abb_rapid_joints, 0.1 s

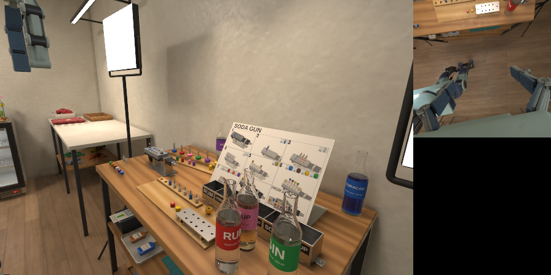R joints 41 10 -31 86 5 86 -72, 199 -408 448, 0 0 -100, 0 -100 0, 138. Torso joints 447. Base. Camera 113 -898 422, 74 63 -24, 65 -76 1
MoveAbsJ [41.1,10.3,-31.1,85.6,5.3,85.6,-72.2], vmax, fine, tool0;
g_MoveTo 138.0;
Set_torso [446.5];
Set_base [0.0,0.0,0.0];

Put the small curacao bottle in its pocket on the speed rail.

MoveAbsJ [38.8,9.3,-29.8,87.1,6.3,84.3,-68.8], vmax, fine, tool0;
g_MoveTo 98.0;
